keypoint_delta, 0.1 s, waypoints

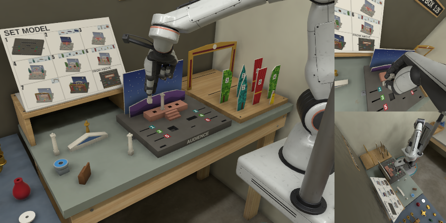R -60 436 970, -17 98 0, 7 1 100, 2, tips 22 53 176, 34 76 178, 8 77 177, -14 60 79, -31 60 72. Base. Camera 1436, 0 48 88, 100 -1 0

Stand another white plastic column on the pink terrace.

R555500600502500501497499492t500507498i499496498m500496498r500500500l501500500 B500500500
